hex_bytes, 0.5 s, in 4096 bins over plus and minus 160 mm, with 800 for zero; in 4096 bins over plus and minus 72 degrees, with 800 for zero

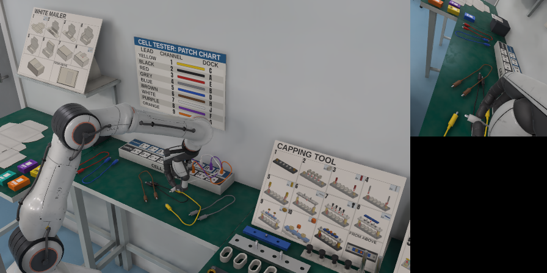R -110 917 1242, 3 98 -17, -55 16 82, 0, tips 24 51 154, 26 79 156, 9 64 89, -14 61 80, -31 60 72. Base. Camera 983, 0 49 87, 100 1 0

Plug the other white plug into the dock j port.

6727616969E24FC8E8FFF80E84F7E08117BC7E1800800800800800800800800800800800800
